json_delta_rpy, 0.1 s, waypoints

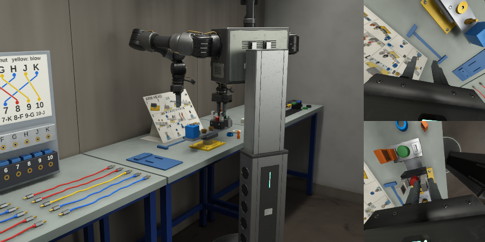R 254 47 173, 0 0 -100, -86 -50 0, 24. L 361 271 227, 0 0 -100, -87 49 0, 39. Base. Camera -1653 1040 613, 91 -36 -22, -37 -93 -1

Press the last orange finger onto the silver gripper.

{"right": {"position": {"x": 2.3, "y": -2.7, "z": 22.1}, "rotation": {"roll": 0.3, "pitch": 0.0, "yaw": 0.7}}, "left": {"position": {"x": 0.3, "y": -0.3, "z": -0.5}}}
